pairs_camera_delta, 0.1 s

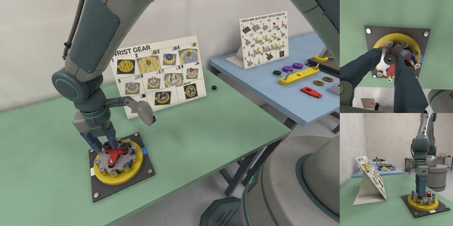R -193 107 509, 4 73 69, 98 -15 11, 36. Camera 499, -4 -72 -69

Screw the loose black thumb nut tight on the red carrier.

position x=-3 y=-6 z=+6 rotation rx=-1.0 ry=-21.3 rz=-20.1
